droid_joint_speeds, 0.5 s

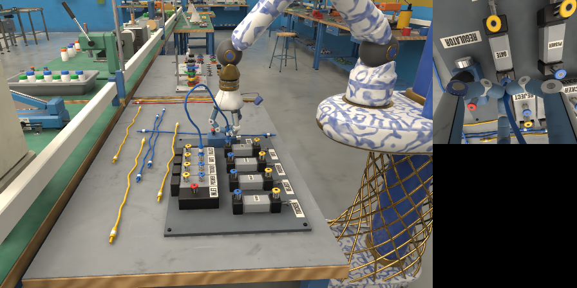R joints -21 41 -15 99 15 41 -52, 536 79 889, 0 0 -100, 65 76 0, 7, tips 0 -10 128, 12 4 131, -12 4 131. Torso joints 570. Base. Camera 615 987 1309, -4 -89 -45, -100 5 -1

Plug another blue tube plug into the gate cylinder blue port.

[0.00, 0.00, 0.00, 0.00, 0.00, -0.01, 0.00, 1.00, 0.000, 0.010, -0.005, -0.012, -0.006, -0.013, 0.012, -0.007, -0.013, 0.000, 0.000, 0.000, 0.000]
